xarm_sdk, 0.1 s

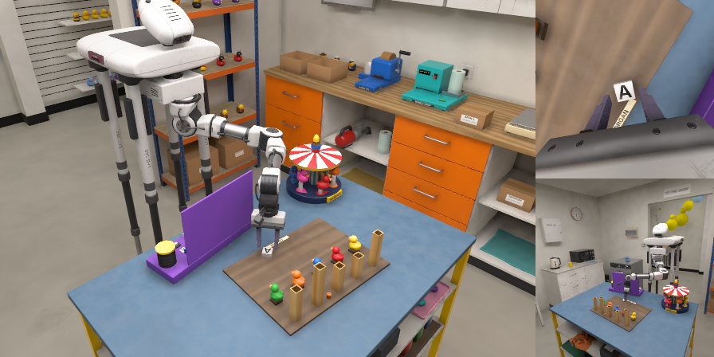R 824 -104 898, 10 -14 -98, -81 -59 0, 48. Base. Camera 1635 -889 1846, -61 60 -52, 70 72 0
arm.set_servo_cartesian([824.0, -104.3, 897.6, 180.0, -10.1, -53.9])
arm.set_gripper_position(372)
base.move(0.0, 0.0, 0.0)

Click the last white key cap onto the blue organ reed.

arm.set_servo_cartesian([825.0, -106.1, 884.6, 180.0, -10.1, -53.9])
base.move(0.2, 0.2, 0.0)
